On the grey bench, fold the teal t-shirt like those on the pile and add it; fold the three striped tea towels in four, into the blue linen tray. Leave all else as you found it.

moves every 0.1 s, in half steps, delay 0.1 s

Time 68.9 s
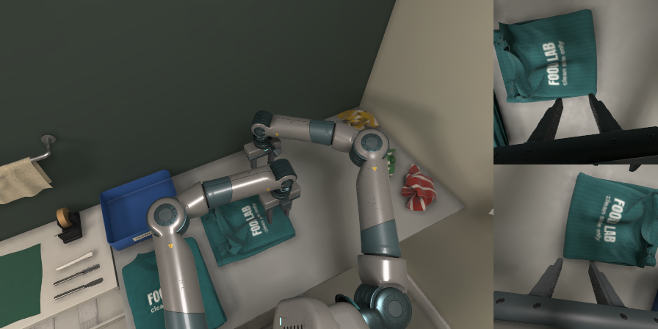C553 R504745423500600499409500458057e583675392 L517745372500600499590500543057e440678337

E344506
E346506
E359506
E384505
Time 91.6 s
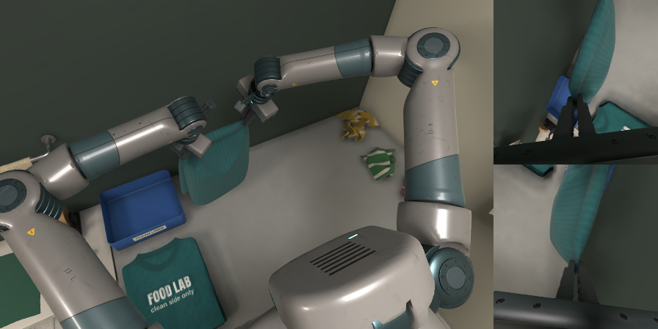C553 R489672422474590536444456570007e590595386 L443673389475590536581540456008e395612310

R493496486509528504500 L466496530511522505500
R495496487507522503500 L475496526509518504500
R497496492504514502500 L484496515
hold
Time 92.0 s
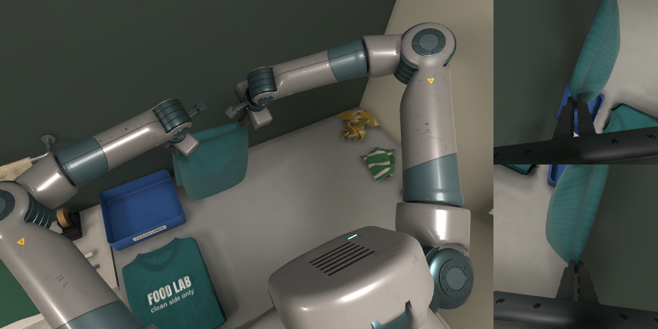C553 R488672420478587544457451576007e586592385 L437672395478587544573544448008e391615306

hold
hold
hold
hold
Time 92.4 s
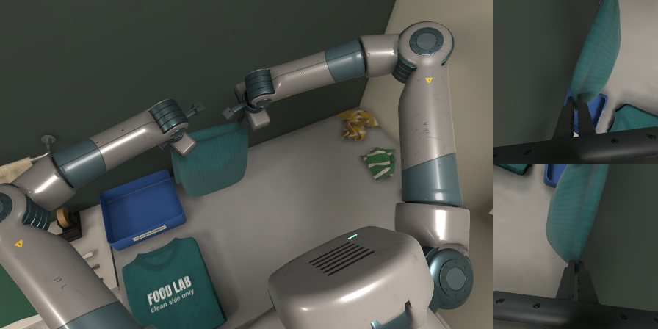C553 R488672420479587545460450577007e585592385 L436672396479587545572545447008e390615306

hold
hold
R504498497
hold
